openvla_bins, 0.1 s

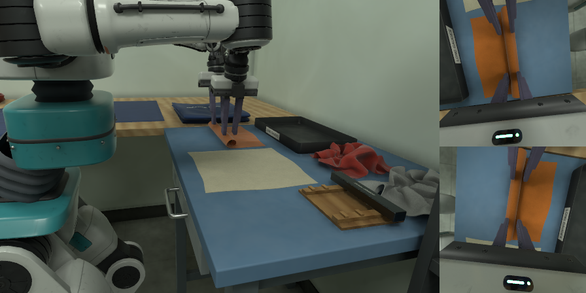R 30 -50 891, -8 87 49, 97 -5 25, 23. L -4 -89 1009, 3 99 12, -97 5 -25, 23. Base. Camera 1087, 3 -95 -31

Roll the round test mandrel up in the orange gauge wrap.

131 128 129 128 128 128 45 132 128 129 128 128 128 45 128 128 128
